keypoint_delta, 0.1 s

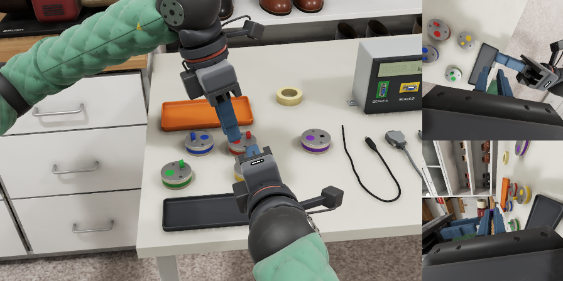R 45 454 574, -10 13 99, 26 96 -10, 7. L 9 409 586, 24 96 -10, 25 -16 -96, 20. Camera 585, -3 59 81, 100 5 0

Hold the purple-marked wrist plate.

R501500501502506498499493500 L512494517505500502493502498
